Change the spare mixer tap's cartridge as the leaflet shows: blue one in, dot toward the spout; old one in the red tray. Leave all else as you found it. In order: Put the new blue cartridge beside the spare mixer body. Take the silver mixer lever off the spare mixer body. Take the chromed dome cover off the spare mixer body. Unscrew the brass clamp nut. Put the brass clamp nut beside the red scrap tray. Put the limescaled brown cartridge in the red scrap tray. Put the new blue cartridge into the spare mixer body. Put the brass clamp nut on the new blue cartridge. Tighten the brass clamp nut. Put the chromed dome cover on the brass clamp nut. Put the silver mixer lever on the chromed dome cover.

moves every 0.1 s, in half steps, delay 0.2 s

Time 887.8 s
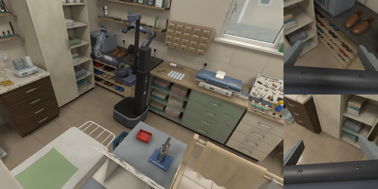C536 R424646801416553492491500600110e541628767 L387646746477553582596500527110e391662637

B511500500
B510500499
B510500499
B509500500
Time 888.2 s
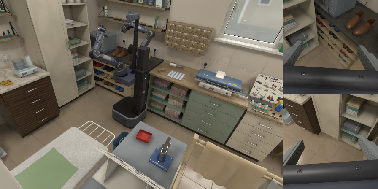C536 R421646804416553492491500600110e538628770 L383646749478553582596500527110e387662640

B509501500
B508501500
B507500499
B506500500
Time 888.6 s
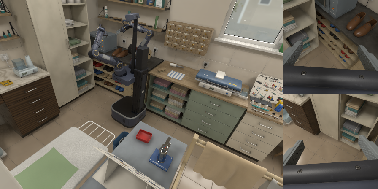C536 R418646806416553492491500600110e534628772 L380645752478553582596500526110e384662642

B506500500
B505500500
B504500499
B503500499
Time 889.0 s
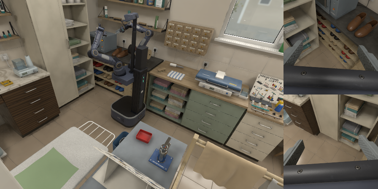C536 R416646808416553493491500600110e532628773 L378645753478553582596500526110e381662644

hold
hold
hold
hold
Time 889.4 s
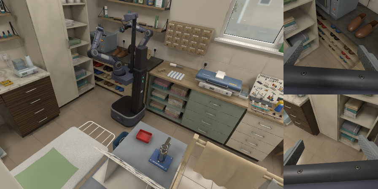C536 R415646809416553493491500600110e531628774 L377646754478553582596500526110e380662645

hold
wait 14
B500502497
B499505492
B498509484
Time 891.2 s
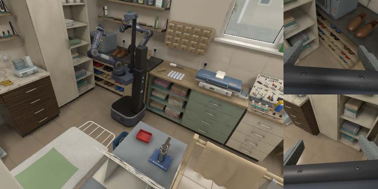C536 R415646809416553493491500600110e531628774 L377646754478553582597500526110e380662645

B497514476
B496519468
B495523462
B495527455
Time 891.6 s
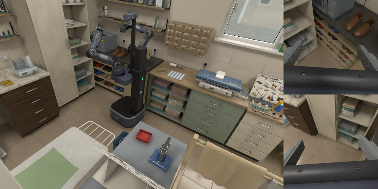C536 R417646808415553496495500600110e532628768 L377645755481553583598500522110e375662646

B495530450
B494534443
B494537437
B494541431
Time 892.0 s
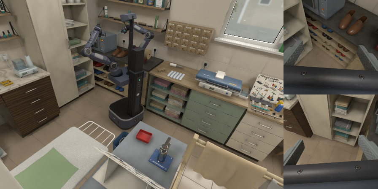C536 R424646804416553508510500600110e532628751 L377646758493553585600500508110e362662649

B493544428
B492547422
B493548419
B493549417
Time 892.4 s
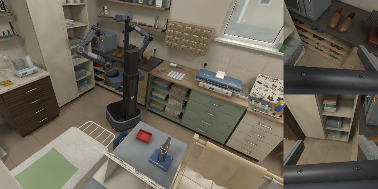C536 R433646798419553525529500596110e529628726 L377646762510553584599500488110e342662658

B493552414
B492554411
B492554411
B492553410
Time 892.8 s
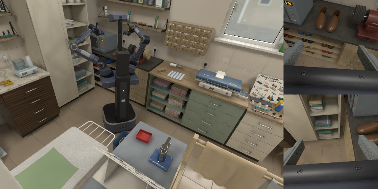C536 R441646790426553541549500587110e518628696 L379645766528553580595500467110e320662674

B493552412
B493553412
B493551416
B493551415
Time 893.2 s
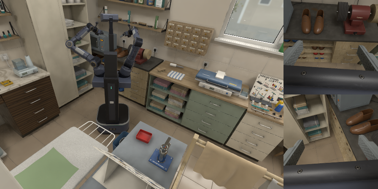C536 R449646776441553561571500570110e498628667 L382645771549553569581500442110e301662696

B493547420
B493545423
B493544426
B493540433
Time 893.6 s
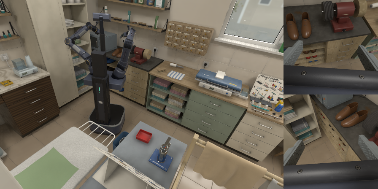C536 R452646763457553573586500551110e474628646 L386646774564553556565500424110e290662721

B493538437
B494533445
B495530450
B496527455
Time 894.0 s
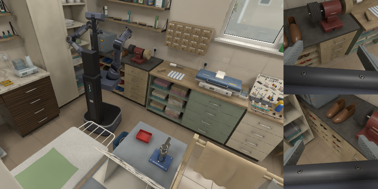C536 R451645753471553580594500534110e450628633 L389646776574553542550500413110e285662743

B496522463
B496517471
B497513478
B498509484
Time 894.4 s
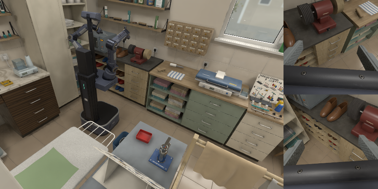C536 R451646747481553583598500522110e434628627 L391646777578553533539500408110e284662758

B499505492
B498501498
B495499501
B490498501
